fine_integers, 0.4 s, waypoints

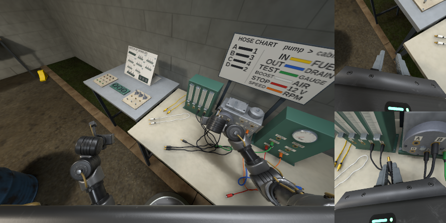R 578 -273 128, 66 -19 -73, -29 -96 -1, 13. L 452 343 140, 61 18 -77, 18 -98 -8, 31. Base. Head 0 48. Camera 129 0 719, 67 0 -74, 0 -100 0
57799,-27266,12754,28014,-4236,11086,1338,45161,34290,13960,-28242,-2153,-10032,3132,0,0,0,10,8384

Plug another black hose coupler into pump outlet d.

56625,-31013,9741,27013,-8032,9107,17,45157,34280,13961,-28239,-2151,-10034,3132,0,0,0,12,8381
